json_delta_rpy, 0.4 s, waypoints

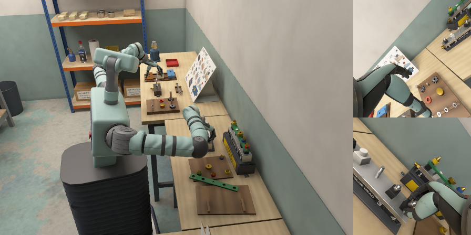R 540 -47 70, -1 0 -100, 98 -21 -1, 17, tips 12 25 104, 17 54 105, 3 54 105. L 351 423 265, 0 0 -100, -100 0 0, 81, tips 13 10 103, 18 -89 104, 3 -90 105. Base. Camera 57 -1152 1002, 22 80 -55, 96 -28 -1

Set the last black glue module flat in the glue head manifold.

{"right": {"position": {"x": 0.0, "y": 0.0, "z": 2.0}, "rotation": {"roll": -0.1, "pitch": 0.1, "yaw": 0.5}, "grip": 0.24, "thumb": {"thumb_x": 0.0, "thumb_y": -1.0, "thumb_z": 0.0}, "index": {"index_x": 0.2, "index_y": 1.8, "index_z": 0.0}, "middle": {"middle_x": -0.1, "middle_y": 1.9, "middle_z": 0.1}}, "left": {"position": {"x": -0.2, "y": -0.4, "z": 0.2}, "rotation": {"roll": 0.1, "pitch": -0.1, "yaw": 0.0}}, "base": {"forward": 0.1, "left": 0.5, "turn_left": 0.0}}
